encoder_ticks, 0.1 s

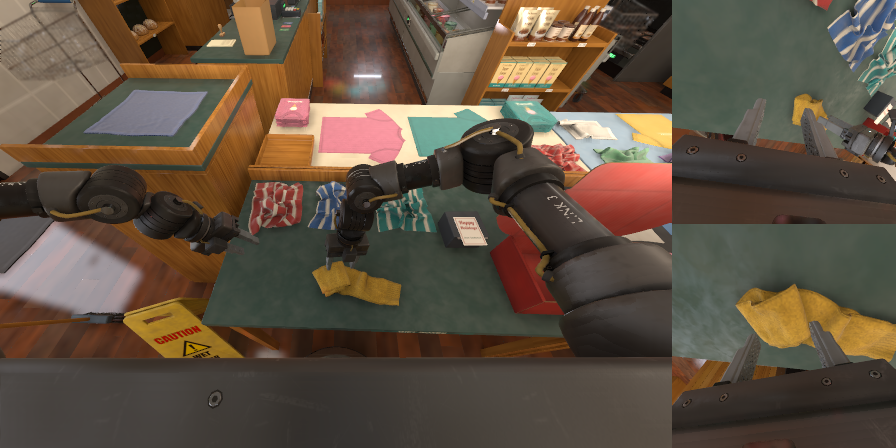R joints 84 6 -112 98 -59 0 -10, 416 -14 881, -15 16 -98, 16 -97 -18, 62. L joints 93 60 -116 127 -40 -8 -11, 431 242 971, 17 -47 -87, 30 -81 50, 45. Torso joints 817. Base. Head 0 54. Camera 123 0 1502, 58 0 -81, 0 -100 0
3005,2122,768,3161,1381,2047,1934,62,3106,2727,734,3493,1589,1954,1928,45,817,0,0,2048,2047,2667

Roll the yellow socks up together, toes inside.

3003,2068,759,3034,1347,2181,1874,62,3106,2727,734,3493,1589,1954,1929,45,817,0,0,2048,2047,2667
